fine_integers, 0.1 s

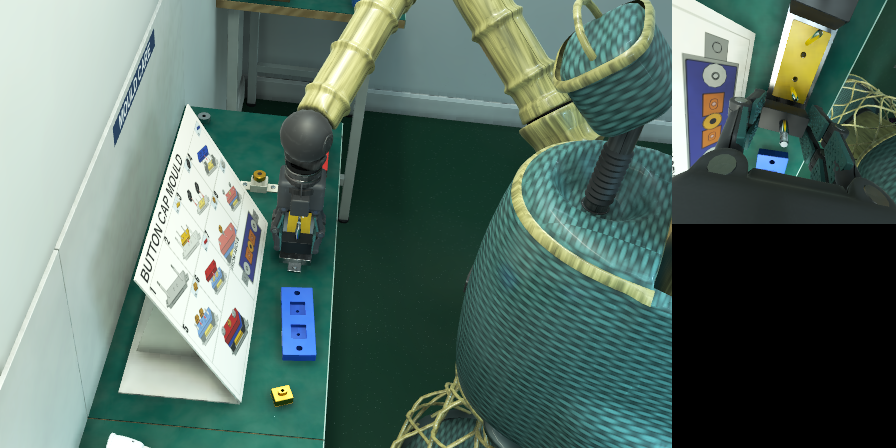R 518 54 53, 0 -1 -100, -92 -39 0, 56. Camera 86 1070 1099, 25 -70 -67, -90 -42 10
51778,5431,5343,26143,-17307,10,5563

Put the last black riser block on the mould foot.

51835,5497,4628,26147,-17315,13,4579
